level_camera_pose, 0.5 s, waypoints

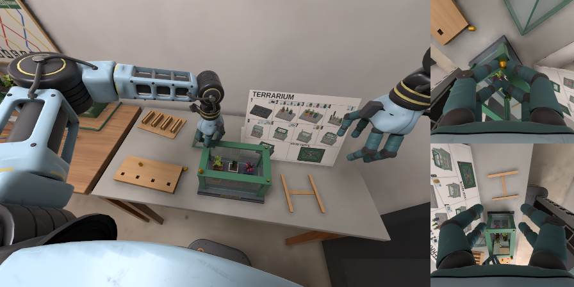R 350 315 233, 0 100 0, -15 0 -99, 60, tips 19 -38 131, 19 38 131, -19 38 131, -19 -38 131. L -15 455 350, 0 100 0, 69 0 72, 8, tips 19 13 130, 19 -11 131, -19 -6 128, -19 4 128. Base. Head 15 53. Camera 636, 0 80 60, 100 0 0
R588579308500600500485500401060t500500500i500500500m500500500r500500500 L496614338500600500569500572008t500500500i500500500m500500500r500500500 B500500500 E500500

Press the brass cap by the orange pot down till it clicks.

L496614338500600500569500572000t500498500i500503499m500502499r500498499
